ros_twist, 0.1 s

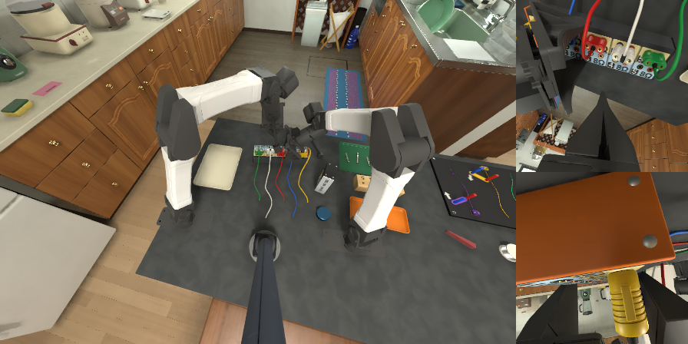R 393 -50 32, -7 74 -67, -100 -10 -1, 70. L 386 9 139, 40 -12 -91, -5 99 -15, 0. Camera -92 9 631, 53 7 -85, 13 -99 0

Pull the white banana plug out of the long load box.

right_twist: {linear: {x: 0.000, y: 0.000, z: 0.000}, angular: {x: 0.00, y: 0.00, z: 0.00}}
right_gripper: {position: 0.060}
left_twist: {linear: {x: -0.006, y: 0.003, z: -0.004}, angular: {x: 0.02, y: 0.03, z: 0.00}}
left_gripper: {position: 0.031}
